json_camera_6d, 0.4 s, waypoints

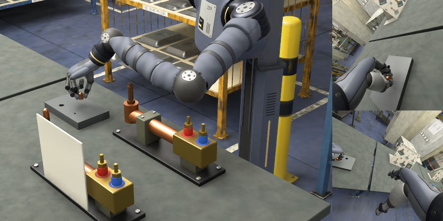R -269 -439 1938, 1 89 46, -94 16 -29, 96, tips 15 -12 123, 21 106 124, 4 106 125, -13 107 122, -28 104 102. L -277 -53 1777, -3 89 46, 100 2 3, 7, tips 15 -35 124, 24 -56 126, 6 -59 125, -10 -41 61, -21 -39 55. Camera 822, -1 -89 -46
{"right": {"position": [-0.269, -0.439, 1.938], "rotation": [0.335, 0.425, -0.841, -0.942, 0.164, -0.293], "gripper": 0.096, "thumb": [0.015, -0.012, 0.123], "index": [0.021, 0.106, 0.124], "middle": [0.004, 0.106, 0.125], "ring": [-0.013, 0.107, 0.122], "little": [-0.028, 0.104, 0.102]}, "left": {"position": [-0.277, -0.053, 1.777], "rotation": [-0.012, -0.456, 0.890, 0.999, 0.024, 0.026], "gripper": 0.007, "thumb": [0.015, -0.035, 0.124], "index": [0.024, -0.056, 0.126], "middle": [0.006, -0.059, 0.125], "ring": [-0.010, -0.041, 0.061], "little": [-0.021, -0.039, 0.055]}}

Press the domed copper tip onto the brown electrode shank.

{"right": {"position": [-0.269, -0.439, 1.937], "rotation": [0.336, 0.425, -0.840, -0.942, 0.164, -0.293], "gripper": 0.096, "thumb": [0.015, -0.012, 0.123], "index": [0.021, 0.106, 0.124], "middle": [0.004, 0.106, 0.125], "ring": [-0.013, 0.107, 0.122], "little": [-0.028, 0.104, 0.102]}, "left": {"position": [-0.227, -0.081, 1.713], "rotation": [-0.092, -0.448, 0.889, 0.995, -0.015, 0.096], "gripper": 0.000, "thumb": [0.016, -0.046, 0.121], "index": [0.023, -0.052, 0.124], "middle": [0.006, -0.053, 0.123], "ring": [-0.010, -0.042, 0.057], "little": [-0.021, -0.039, 0.053]}}
